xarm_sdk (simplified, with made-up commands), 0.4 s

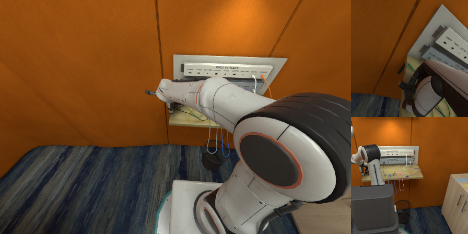R 573 211 877, 5 3 -100, 95 -30 4, 3, tips 25 49 154, 25 85 156, 9 62 105, -14 57 94, -30 55 84. Base. Camera 19 162 1418, 67 4 -74, 7 -100 0
arm.set_servo_cartesian([573.2, 210.5, 877.1, 177.8, -2.7, 72.9])
arm.set_gripper_position(22)
arm.move_thumb(24.5, 48.6, 154.2)
arm.move_index(25.2, 85.1, 156.3)
arm.move_middle(9.3, 61.7, 105.2)
arm.move_ring(-14.1, 56.7, 94.2)
arm.move_little(-30.2, 55.2, 84.4)
base.move(0.0, 0.0, 0.0)

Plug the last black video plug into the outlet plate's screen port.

arm.set_servo_cartesian([572.5, 209.8, 874.2, 177.9, -2.5, 72.9])
arm.set_gripper_position(2)
arm.move_thumb(25.6, 56.8, 150.9)
arm.move_index(27.0, 76.4, 152.7)
arm.move_middle(9.3, 61.5, 97.4)
arm.move_ring(-14.0, 56.7, 87.8)
arm.move_little(-29.3, 56.8, 78.5)
base.move(0.2, 0.0, 0.0)
